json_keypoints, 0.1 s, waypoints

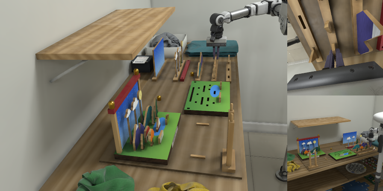R 603 -165 60, 0 1 -100, 100 3 0, 7. Base. Camera 513 1434 635, 30 -84 -45, -95 -29 -9
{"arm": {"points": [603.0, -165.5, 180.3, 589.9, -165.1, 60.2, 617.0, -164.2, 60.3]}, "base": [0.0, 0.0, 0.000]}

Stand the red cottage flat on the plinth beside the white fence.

{"arm": {"points": [603.4, -165.8, 217.9, 593.4, -164.9, 97.9, 613.7, -164.2, 98.0]}}
